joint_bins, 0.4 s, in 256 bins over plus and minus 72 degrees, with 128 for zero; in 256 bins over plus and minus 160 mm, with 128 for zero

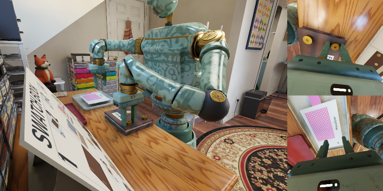R joints 106 65 -98 131 -124 103 -55, 402 -258 110, 0 1 -100, -100 0 0, 44. L joints 63 32 -58 116 117 -142 -142, 446 135 47, 1 0 -100, 100 5 1, 33. Torso joints 225. Base. Camera 714 567 317, -59 -75 -31, -79 61 2

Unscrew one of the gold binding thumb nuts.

128 128 128 128 128 128 128 101 128 128 128 128 128 128 127 1 128 128 128 128
